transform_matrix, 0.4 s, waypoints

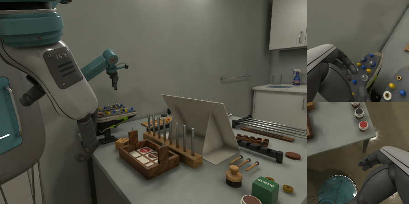R 412 -6 337, -72 23 -65, 69 19 -70, 96, tips 15 -12 123, 21 106 124, 4 106 125. L 25 724 297, 0 0 -100, 57 -82 0, 17, tips 17 -24 106, 17 -69 108, 7 -44 74. Base. Camera 651 -188 416, -38 91 -18, 93 37 -4
right matrix: 0.033 0.693 -0.721 0.412 0.954 0.192 0.228 -0.006 0.297 -0.695 -0.655 0.337; gripper: 0.096; thumb: 0.015 -0.012 0.123; index: 0.021 0.106 0.124; middle: 0.004 0.106 0.125
left matrix: 0.818 0.575 0.003 0.025 0.575 -0.818 0.000 0.724 0.003 0.002 -1.000 0.297; gripper: 0.017; thumb: 0.017 -0.024 0.106; index: 0.017 -0.069 0.108; middle: 0.007 -0.044 0.074
base: 0.000 0.000 0.000

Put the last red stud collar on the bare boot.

right matrix: 0.033 0.693 -0.720 0.412 0.954 0.192 0.229 -0.006 0.296 -0.695 -0.655 0.338
left matrix: 0.897 0.441 -0.004 0.081 0.441 -0.897 -0.001 0.787 -0.004 -0.001 -1.000 0.251; gripper: 0.018; index: 0.017 -0.070 0.108
